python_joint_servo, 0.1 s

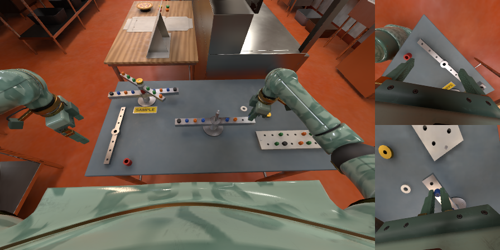R joints 34 43 -33 98 97 -124 4, 442 -312 112, 0 4 -100, -94 35 1, 15. L joints 34 77 -40 118 110 -105 9, 354 394 187, 0 -1 -100, 87 50 0, 110. Torso joints 446. Base. Camera 102 -2 617, 51 -1 -86, -3 -100 0
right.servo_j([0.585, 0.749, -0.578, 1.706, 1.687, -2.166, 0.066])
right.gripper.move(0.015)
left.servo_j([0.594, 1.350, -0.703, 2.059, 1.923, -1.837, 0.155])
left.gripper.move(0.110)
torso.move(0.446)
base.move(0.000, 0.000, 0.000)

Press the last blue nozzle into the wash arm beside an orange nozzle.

right.servo_j([0.605, 0.701, -0.600, 1.688, 1.670, -2.174, 0.093])
right.gripper.move(0.000)
left.servo_j([0.592, 1.350, -0.703, 2.061, 1.921, -1.834, 0.156])
